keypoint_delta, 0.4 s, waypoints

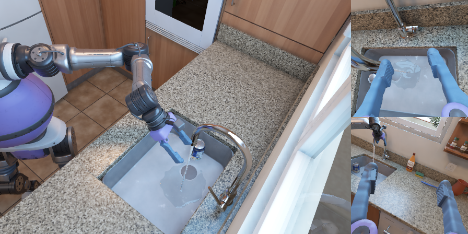R -640 504 395, 96 7 -28, -28 -2 -96, 100. L 86 663 426, 62 74 -26, -38 -1 -92, 60. Camera 1829, 7 76 64, 100 -10 0

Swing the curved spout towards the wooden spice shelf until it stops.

R500500500 L524455556469526512471525511
